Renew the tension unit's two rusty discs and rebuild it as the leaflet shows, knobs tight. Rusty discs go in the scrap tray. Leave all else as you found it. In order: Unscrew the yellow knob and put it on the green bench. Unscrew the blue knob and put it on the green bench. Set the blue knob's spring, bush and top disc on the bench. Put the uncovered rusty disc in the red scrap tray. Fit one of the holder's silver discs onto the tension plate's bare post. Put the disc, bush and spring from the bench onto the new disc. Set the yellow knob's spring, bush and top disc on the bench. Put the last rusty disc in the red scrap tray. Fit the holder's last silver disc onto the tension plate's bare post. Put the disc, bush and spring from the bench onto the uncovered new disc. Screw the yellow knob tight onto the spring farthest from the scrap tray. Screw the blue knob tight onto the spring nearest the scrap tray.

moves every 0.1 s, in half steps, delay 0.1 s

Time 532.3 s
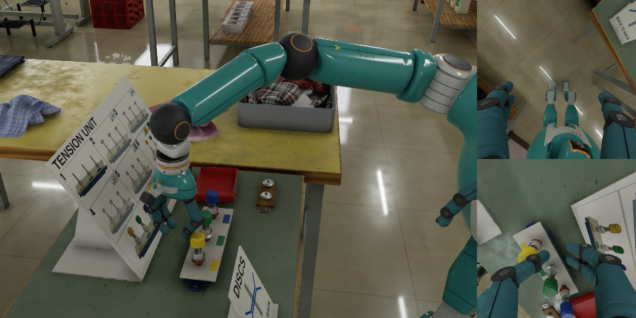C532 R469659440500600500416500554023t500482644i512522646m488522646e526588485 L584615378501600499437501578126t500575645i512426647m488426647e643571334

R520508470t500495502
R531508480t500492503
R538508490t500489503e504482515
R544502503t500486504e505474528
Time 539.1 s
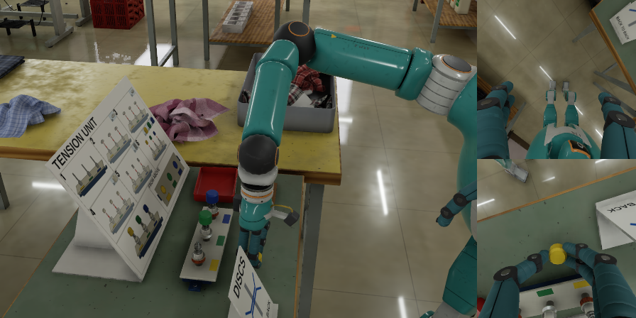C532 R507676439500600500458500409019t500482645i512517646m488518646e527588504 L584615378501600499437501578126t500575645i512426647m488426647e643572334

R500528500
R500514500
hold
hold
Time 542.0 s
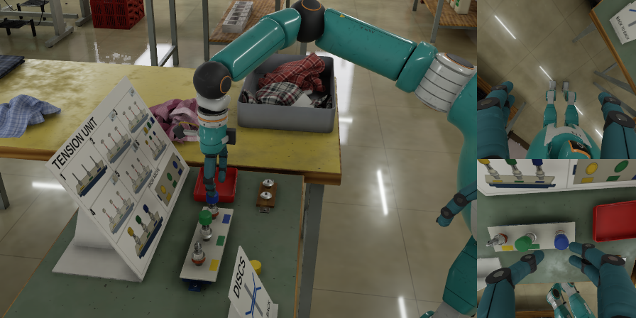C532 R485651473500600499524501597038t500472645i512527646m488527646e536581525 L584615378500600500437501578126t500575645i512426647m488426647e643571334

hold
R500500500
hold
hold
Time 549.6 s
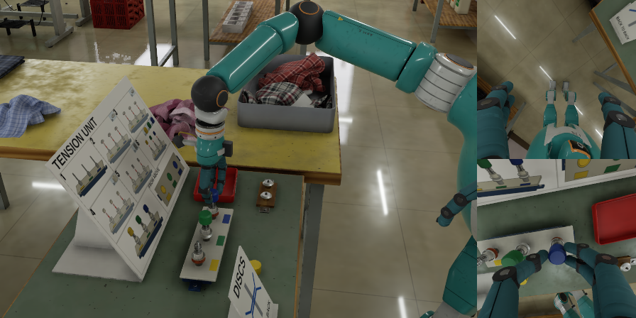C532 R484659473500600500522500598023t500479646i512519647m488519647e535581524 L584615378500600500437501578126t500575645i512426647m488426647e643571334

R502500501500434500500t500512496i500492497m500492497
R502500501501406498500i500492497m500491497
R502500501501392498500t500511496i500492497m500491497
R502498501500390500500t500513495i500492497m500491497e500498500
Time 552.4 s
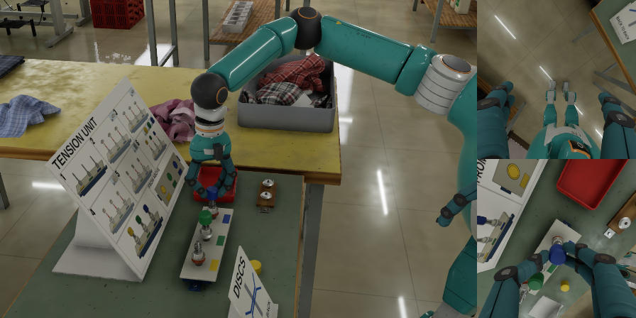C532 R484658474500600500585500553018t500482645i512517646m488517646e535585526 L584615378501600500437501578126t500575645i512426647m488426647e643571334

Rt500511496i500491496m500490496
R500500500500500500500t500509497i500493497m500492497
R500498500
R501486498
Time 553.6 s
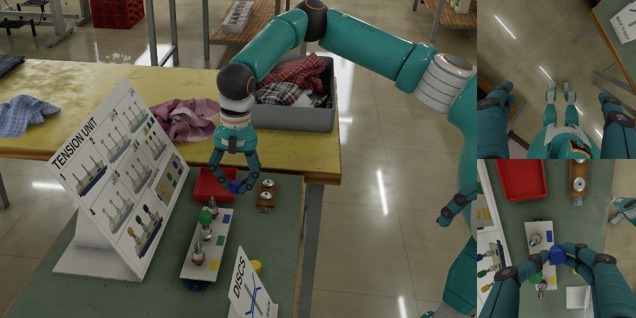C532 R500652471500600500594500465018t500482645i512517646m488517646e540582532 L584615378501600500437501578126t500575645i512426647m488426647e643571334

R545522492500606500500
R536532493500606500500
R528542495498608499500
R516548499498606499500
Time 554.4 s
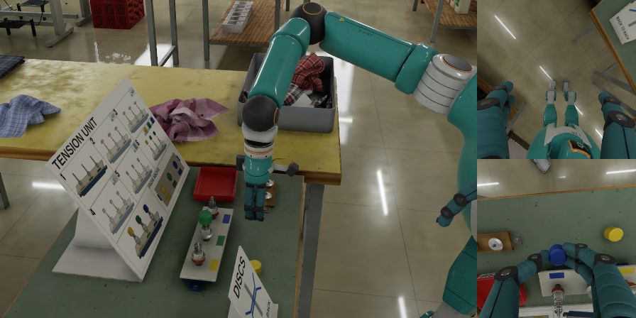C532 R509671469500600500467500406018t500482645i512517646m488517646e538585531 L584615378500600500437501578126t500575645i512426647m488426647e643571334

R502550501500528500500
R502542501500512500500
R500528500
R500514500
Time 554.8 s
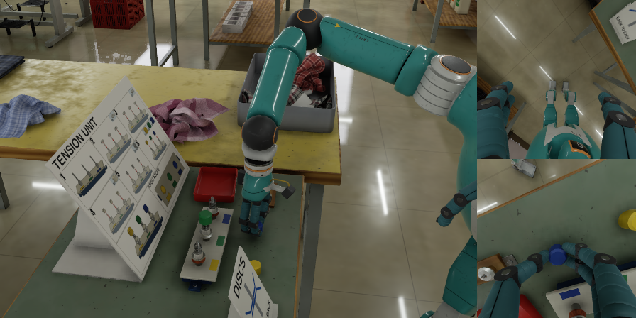C532 R509680469500600500454500411018t500482645i512517646m488517646e536587529 L584615378500600499437501578126t500575645i512426647m488426647e643571334

hold
R500500500t500512495i500491497m500490496
Rt500509497i500493498m500492497
Rt500507498i500495499m500494498
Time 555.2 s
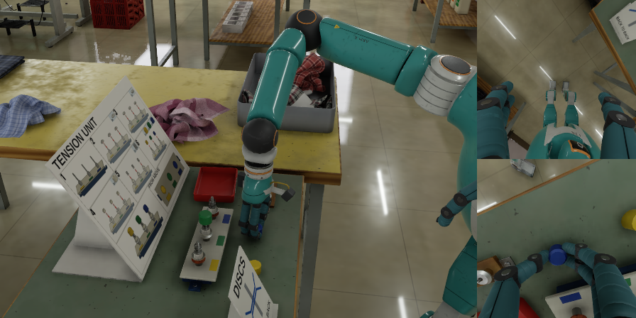C532 R509680469500600500454500411018t500482645i512516646m488517646e536587529 L584615378500600500437501578126t500575645i512426647m488426647e643571334

Rt500503499i500498499m500498499
R500500500500502500500t500500499i500501500m500501500
R500500500500504500500t500498500i500502500m500502500
R500498500t500497500i500503500m500503500
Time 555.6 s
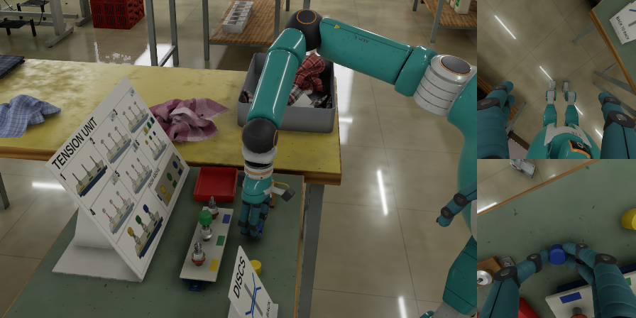C532 R509680469500600500453500412021t500480645i512518646m488519646e536587529 L584615378500600500437501578126t500575645i512426647m488426647e643571334

R500492500500502500500t500496500i500504500m500504500
R498484499i500504500
R500472500m500503500
R500464500t500499500i500502500
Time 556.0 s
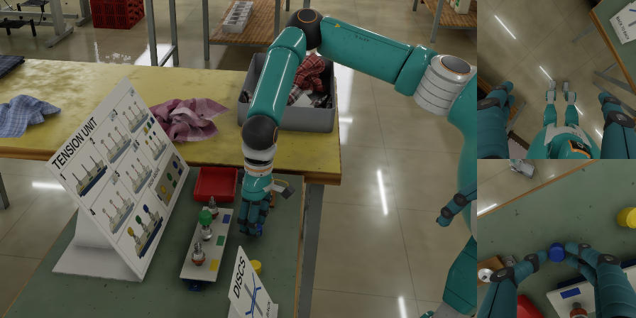C532 R509677469500600500452500412029t500476645i512522646m488522646e537586530 L584615378501600500437501578126t500575645i512426647m488426647e643571334

R500468500t500499500
R500478500i500501500
hold
hold
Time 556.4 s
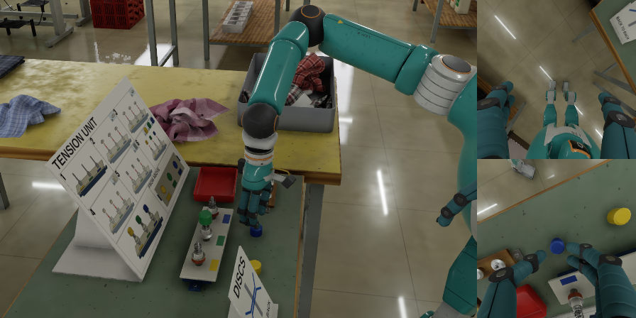C532 R509672469500600500452500412031t500475645i512523646m488523646e538585532 L584615378500600500437501578126t500575645i512426647m488426647e643571334

hold
Rt500497501i500503501m500503501
Rt500485505i500515504m500515504
Rt500471505i500530504m500530504
Rt500459500i500543500m500543500
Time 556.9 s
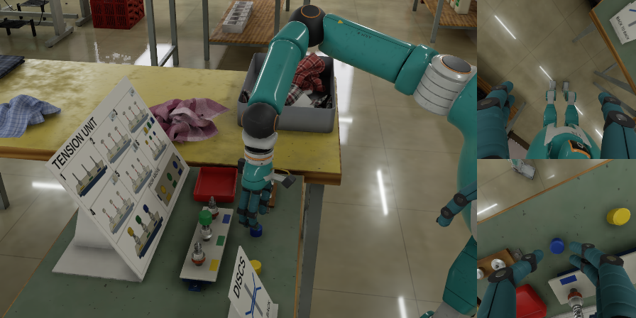C532 R509672469500600500452500412059t500461650i512537650m488537650e538585531 L584615378500600500437501578126t500575645i512426647m488426647e643571334

Rt500465496m500533497
Ri500523496m500523496
Rt500489497i500510497m500510497
hold
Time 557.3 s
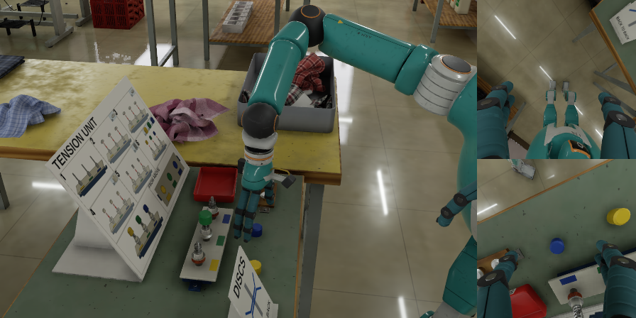C532 R509672469500600500452500412126t500427646i512572647m488573647e538585531 L584615378500600500437501578126t500575645i512426647m488426647e643571334

hold
hold
R500486500500498500500t500509500i500492500m500492500
R498472499500494500500t500512500i500488500m500488500
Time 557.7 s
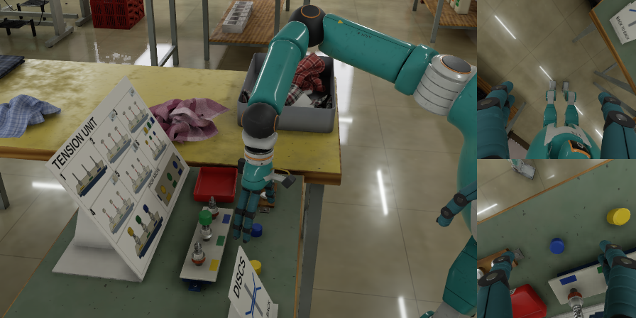C532 R509671469500600500453500412126t500427646i512572647m488572647e538585532 L584615378501600500437501578126t500575645i512426647m488426647e643571334

R496460499500480500500t500511500i500489500m500489500
R492456502500464500500t500509499i500490499m500490499
R485458504500452500500t500507500i500489500m500489500
R478460504500444500500t500506500i500489500m500489500
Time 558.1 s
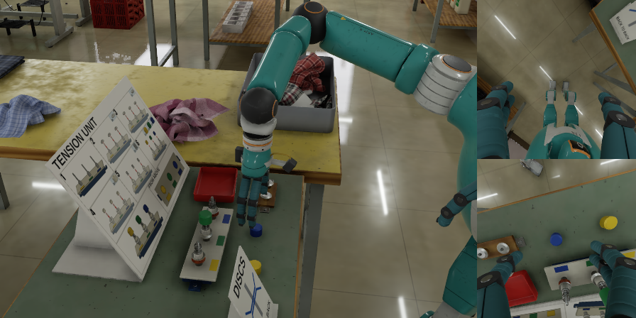C532 R507661469500600500476500403099t500441646i512557647m488556647e540584533 L584615378500600500437501578126t500575645i512426647m488426647e643571334

R472466505500442500500t500506500i500488500m500488500
R464474507502442501500t500507500i500489497m500489497e497490491
R458484508502440501500t500507499i500489492m500489492
R457490507500440500500t500508500i500487486m500487486
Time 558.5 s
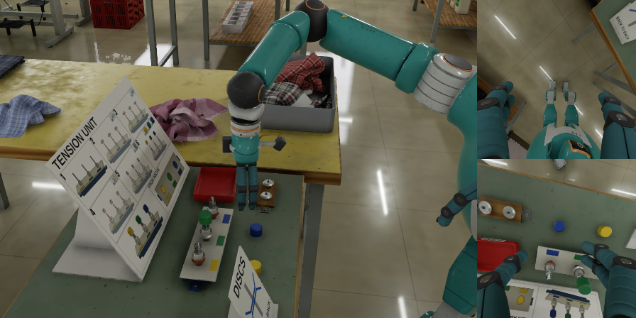C532 R500655471500600500521500402076t500448646i512542644m488542644e539582532 L584615378500600500437501578126t500575645i512426647m488426647e643571334

R454498510501442498500t500509497i500488487m500488487
R454500510502442501500t500509494i500489492m500489492
R455500508502442501500t500509490i500497496m500497496
R455502508500444500500t500513487i500497499m500497499
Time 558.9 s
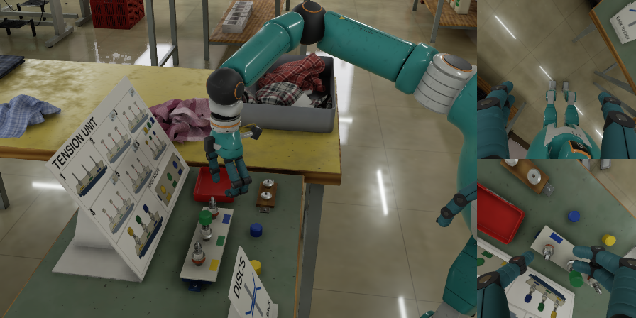C532 R490655473500600500561500421051t500460640i512528631m488528631e537583528 L584615378501600499437501578126t500575645i512426647m488426647e643571334

R467510506500456500500t500511490i500497500m500497500
R479518505502472501500t500508494m500497500
R490514500501486503500t500505498
Rt500496504i500497499m500497499
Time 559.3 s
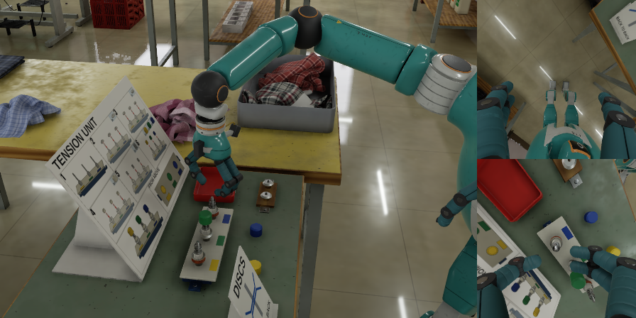C532 R484658474500600500578500437037t500472629i512526631m488526631e535585526 L584615378501600499437501578126t500575645i512426647m488426647e643571334

Rt500494502i500499500m500499500
R502498501500500500500t500502499
Rt500506497
R500500500t500506498
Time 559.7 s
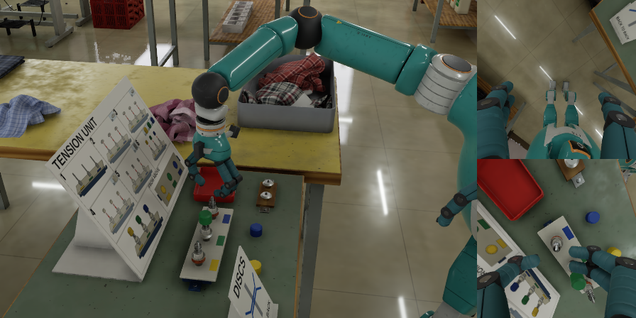C532 R484658474500600500578500438036t500471630i512525631m488525631e535585526 L584615378500600500437501578126t500575645i512426647m488426647e643571334

hold
hold
R500512500
R500528500
R500548500e494504488
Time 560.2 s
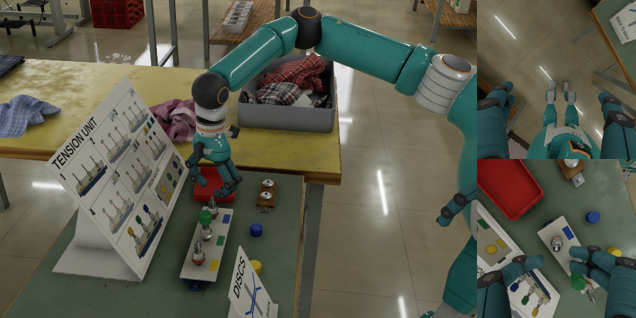C532 R484659474500600500578500437034t500474630i512525631m488525631e535586526 L584615378500600500437501578126t500575645i512426647m488426647e643571334

R500562500
R498552499
R500536500
R502518501
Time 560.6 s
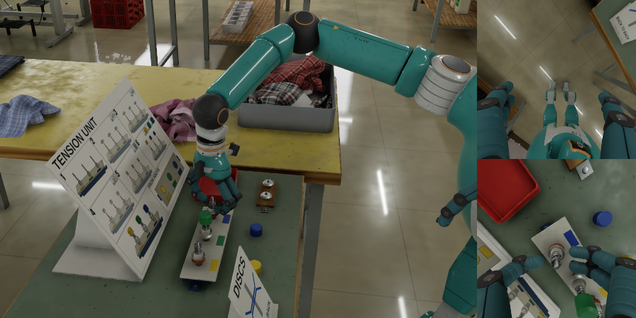C532 R484671474500600500578500437034t500474630i512525631m488525631e533588523 L584615378500600499437501578126t500575645i512426647m488426647e643571334

hold
hold
hold
Rt500507500i500495500m500495500
Rt500510500
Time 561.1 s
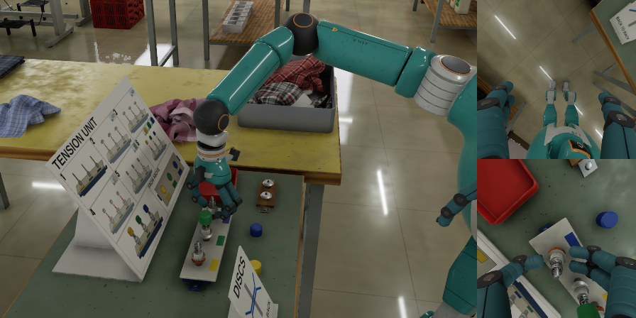C532 R484672474500600500578500437032t500475630i512524631m488524631e533588523 L584615378500600500437501578126t500575645i512426647m488426647e643571334

Ri500495500m500495500
Rt500501500i500495500m500495500
Rt500495500i500495500m500495500
Rt500497499i500499499m500499499
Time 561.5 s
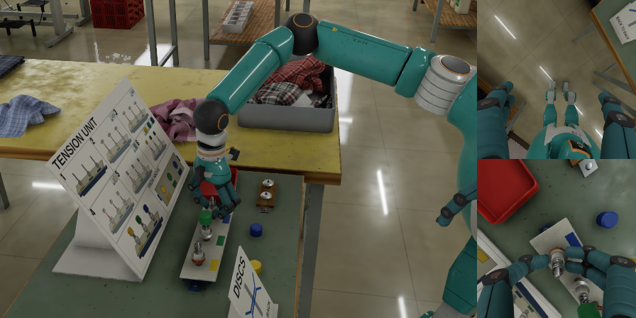C532 R484672474500600500578500437020t500480630i512518631m488518631e533588523 L584615378501600500437501578126t500575645i512426647m488426647e643571334

Rt500503498i500497499m500497499
Rt500505498i500497499
Rt500505498i500497499m500497499
Rt500505498i500496498m500496498
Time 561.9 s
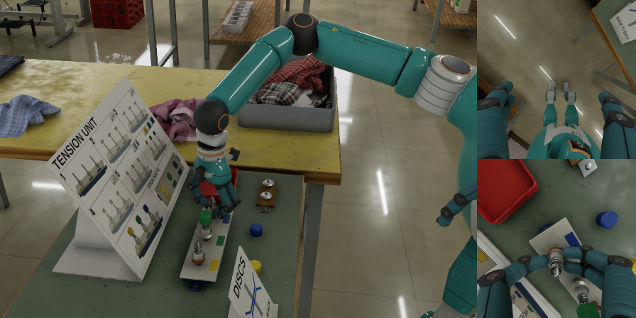C532 R484672474500600500578500437019t500481629i512516630m488517630e533588523 L584615378500600500437501578126t500575645i512426647m488426647e643571334

Rm500495498
hold
hold
Rt500506498
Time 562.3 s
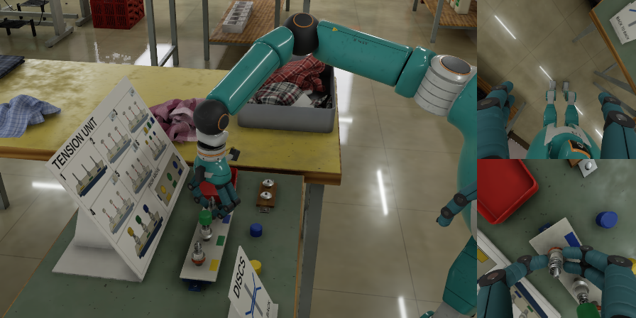C532 R484672474500600500578500437019t500481629i512516630m488516630e533588523 L584615378500600500437501578126t500575645i512426647m488426647e643571334

R500496500
R500486500
R500472500
R500456500
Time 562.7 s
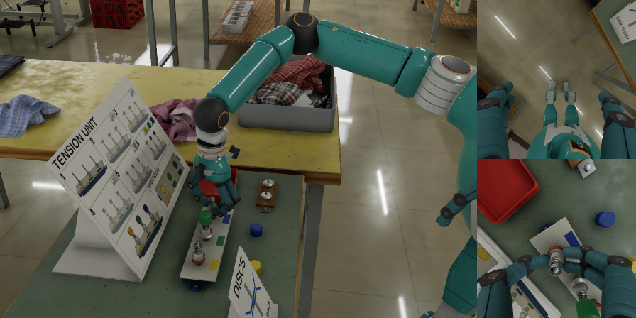C532 R484669474500600500578500437018t500481630i512516630m488516630e534587524 L584615378501600500437501578126t500575645i512426647m488426647e643571334

R500442500
R499432497
R514444487
R537464467
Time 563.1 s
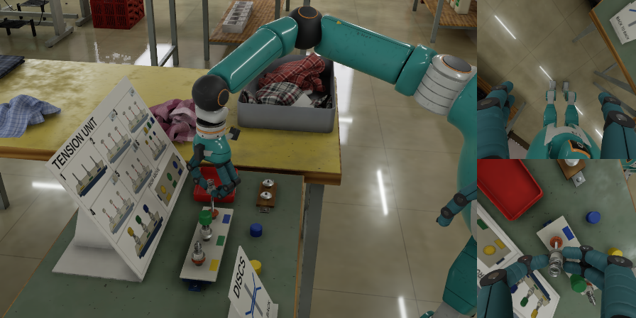C532 R486656473500600500578500438018t500481630i512516630m488516630e535584526 L584615378500600500437501578126t500575645i512426647m488426647e643571334

R555484453
R562494446e500488493
R564504447
R564508447
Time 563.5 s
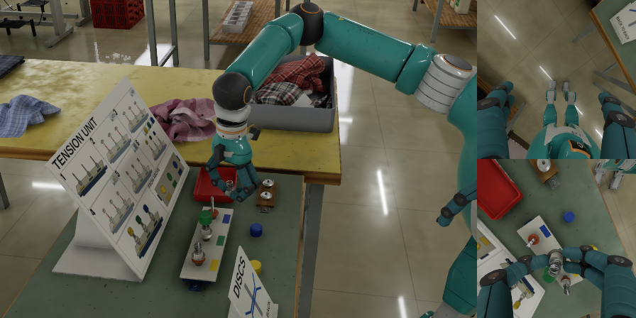C532 R498654461499600500578501438018t500481630i512516630m488516630e535582524 L584615378500600500437501578126t500575645i512426647m488426647e643571334

R558520450
R551536455498500499500
R541556465t500506496i500497499m500496499
R525570481
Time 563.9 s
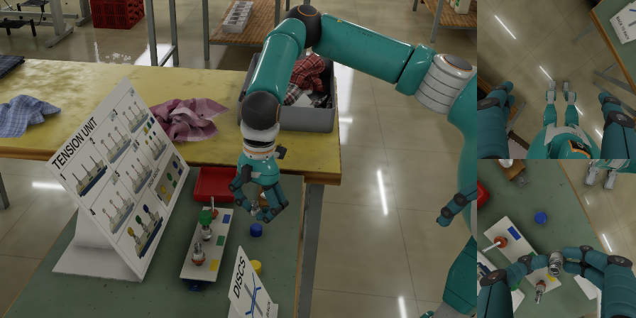C532 R510662452499600500578501437018t500481630i512516630m488516630e533584519 L584615378501600500437501578126t500575645i512426647m488426647e643571334

R511576491e487516476
R504578498e487520476
R500568500e490520483
R499554502e492520487
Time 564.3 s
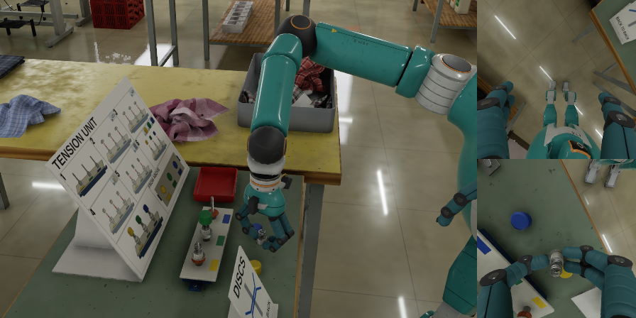C532 R511678451500600500578500437018t500481630i512516631m488517631e530588515 L584615378501600500437501578126t500575645i512426647m488426647e643571334

R500536500e496510492
R502524501
R500512500
hold
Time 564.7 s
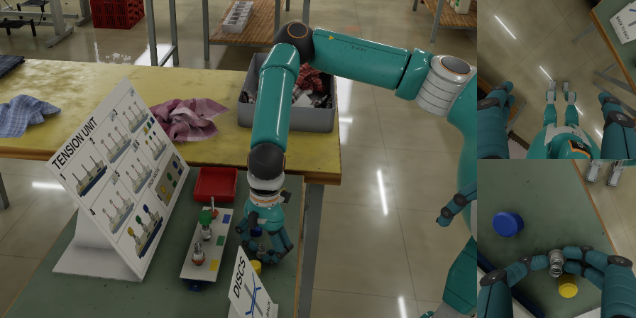C532 R511684451500600500578500437018t500482629i512516631m488517631e529590513 L584615378500600499437501578126t500575645i512426647m488426647e643571334

hold
R500502500t500504498i500497499m500496498
R500500500501502498500t500501499i500499499m500499499
R500500500500504500500t500499500i500501500m500501500
R500500500500504500500t500498500i500502500m500502500
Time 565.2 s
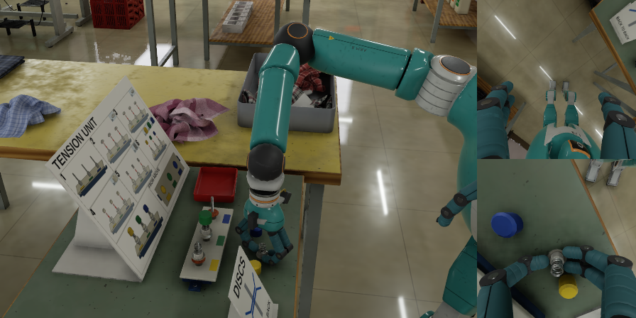C532 R511684450500600500577500436019t500481629i512517631m488517631e529590513 L584615378501600500437501578126t500575645i512426647m488426647e643571334

Rt500496500i500504500m500504500
R500500500500504500500t500495500i500505500m500505500
Rt500494500i500508500m500507500
R500498500500502500500i500506500
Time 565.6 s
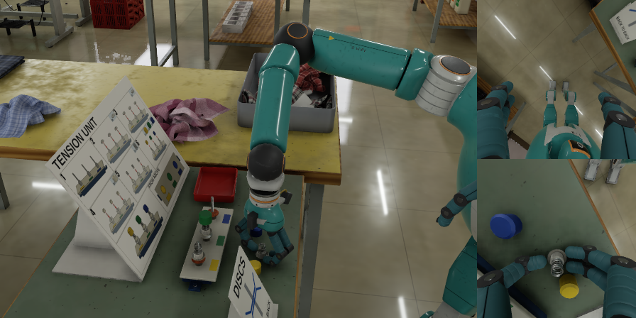C532 R511684450500600500575500434029t500476629i512522631m488522631e529590513 L584615378500600500437501578126t500575645i512426647m488426647e643571334

R500486500
R500470500
R499440502
R496416502
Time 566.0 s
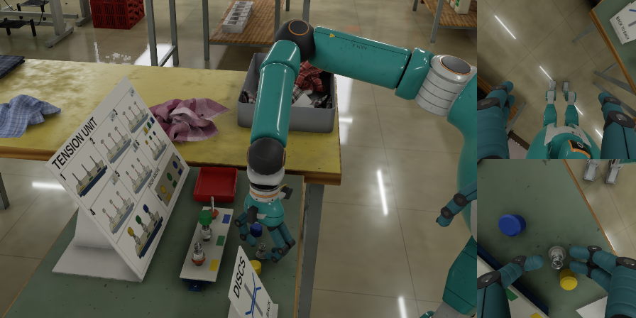C532 R511677451500600500575500434035t500473629i512526631m488526631e530588515 L584615378501600500437501578126t500575645i512426647m488426647e643571334

R485406511
R471408524500498500500
R452428542501496498500
R433454555501496498500e515486525
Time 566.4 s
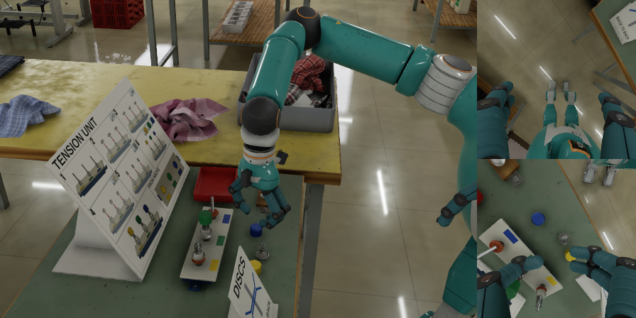C532 R505658456500600500576500435035t500473629i512526631m488526631e534583523 L584615378500600500437501578126t500575645i512426647m488426647e643571334

R424478564
R423496566502498501500
R429522560502496501500
R440544551
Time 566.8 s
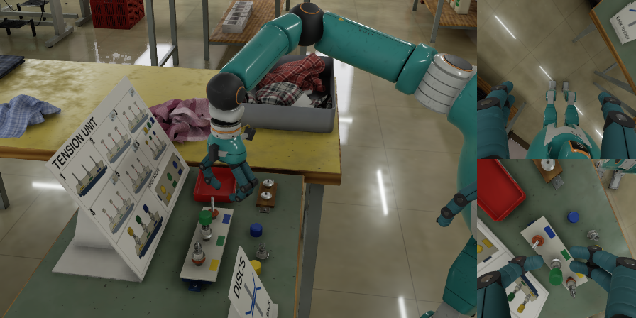C532 R489657470500600500578499437035t500473629i512526631m488526631e535584526 L584615378500600500437501578126t500575645i512426647m488426647e643571334

R468568529
R490580508
R500566500
R500542500
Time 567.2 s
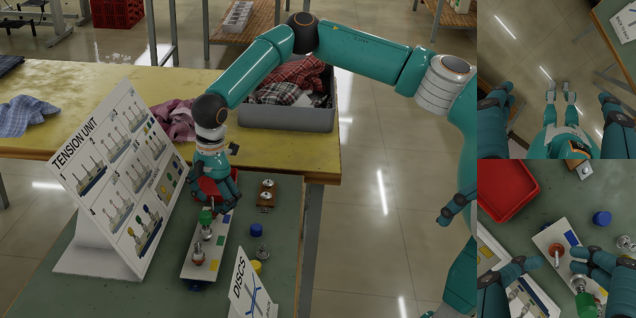C532 R484672474500600500578500437035t500473629i512526631m488526631e533588523 L584615378500600500437501578126t500575645i512426647m488426647e643571334

R501518498
hold
R500500500
hold
Rt500506501i500495500m500496500
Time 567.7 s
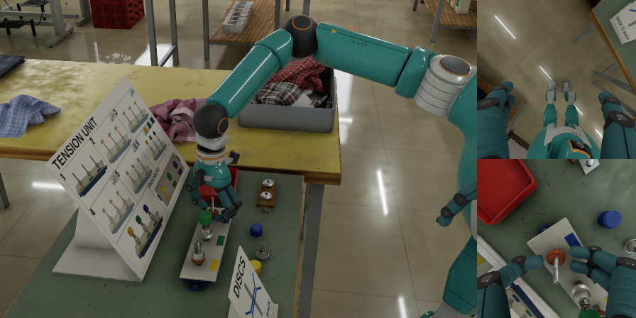C532 R484674474500600500578500437035t500473629i512526631m488526631e533589523 L584615378500600500437501578126t500575645i512426647m488426647e643571334

Rt500507501i500489500m500489500
Rt500506500i500495500m500493500
Ri500495500m500495500
Ri500497500m500497500
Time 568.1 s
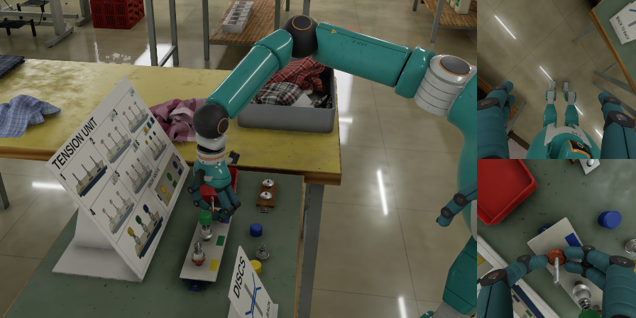C532 R484674474500600500578500437020t500480629i512517631m488517631e533589523 L584615378500600500437501578126t500575645i512426647m488426647e643571334

Rt500501500
Rt500503500
Rt500500499i500499499m500499499
Rt500502498i500497498m500498498
hold
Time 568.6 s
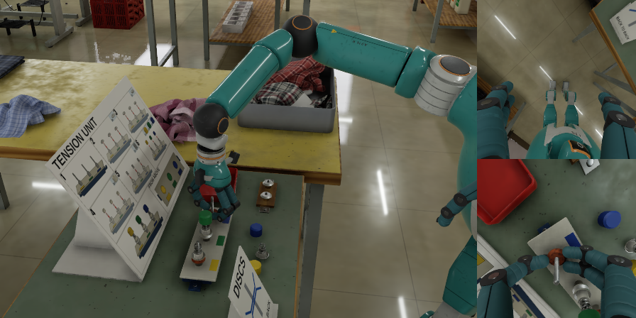C532 R484674474500600500578500437018t500481629i512516630m488516630e533589523 L584615378500600500437501578126t500575645i512426647m488426647e643571334

Rt500503499i500497499m500497499
hold
hold
R500486500
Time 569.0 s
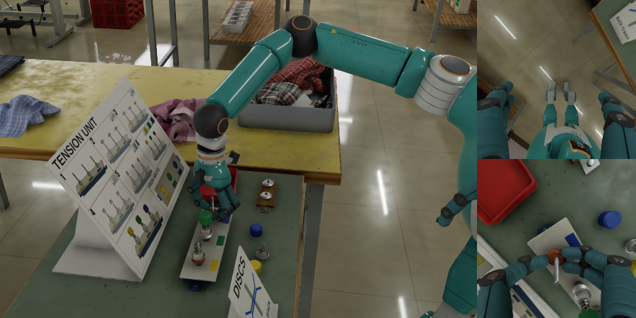C532 R484674474500600500578500437017t500481629i512515630m488515630e533589523 L584615378500600500437501578126t500575645i512426647m488426647e643571334

R500470500
R500454500
R500442500e510478510
R500430500500504500500
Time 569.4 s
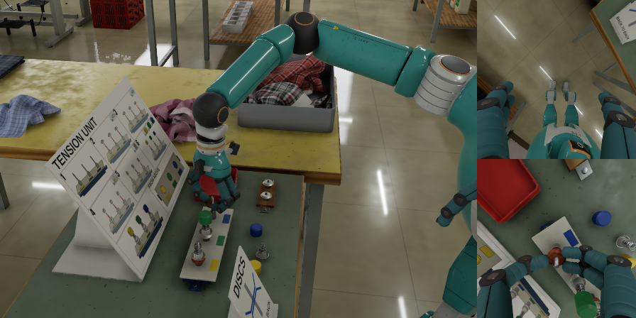C532 R484665474500600500578500437017t500481629i512515630m488515630e534586525 L584615378500600500437501578126t500575645i512426647m488426647e643571334

R500426507500512500500
R497448544501526498500
R492472582500542500500
R490490600500552500500
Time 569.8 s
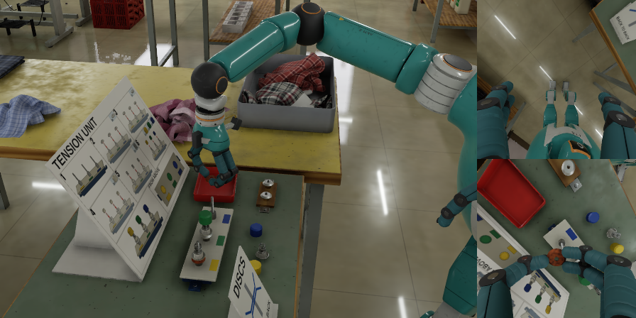C532 R484653483500600500564500423017t500481629i512515630m488515630e539583532 L584615378501600500437501578126t500575645i512426647m488426647e643571334

R491498605500554500500
R492506604500554500500
R492514599500556500500
R493540585500556500500
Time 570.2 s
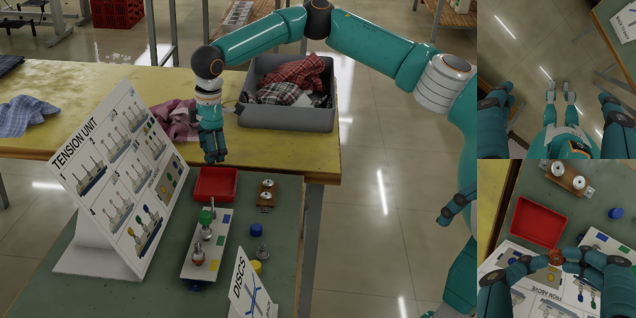C532 R482654505500600500527500404017t500481629i512515630m488515630e546584542 L584615378500600500437501578126t500575645i512426647m488426647e643571334

R493568566502554501500
R497590537502544501500
R498596513500530500500
R499582502500516500500
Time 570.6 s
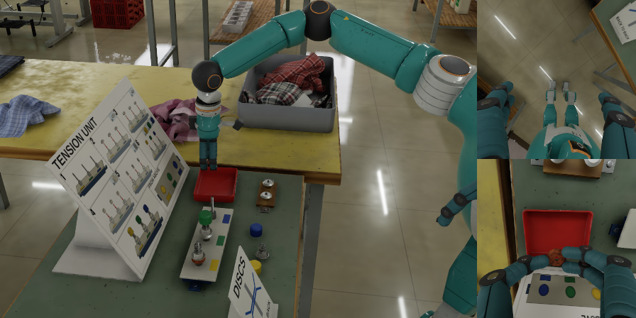C532 R481672515500600500494500400017t500481629i512515630m488515630e544586541 L584615378500600500437501578126t500575645i512426647m488426647e643571334

R500560500
R502542501
R500528500
R500514500
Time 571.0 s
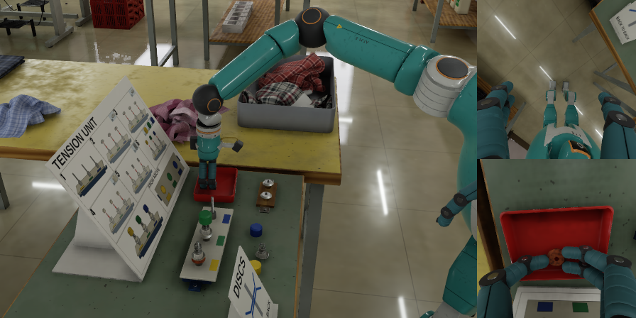C532 R481683515500600500492500400017t500481629i512515630m488515630e542589538 L584615378500600499437501578126t500575645i512426647m488426647e643571334

hold
hold
Ri500497499m500497499
R500500500500502500500t500500499i500500499m500500499
R500500500500504500500t500495501i500507500m500507500
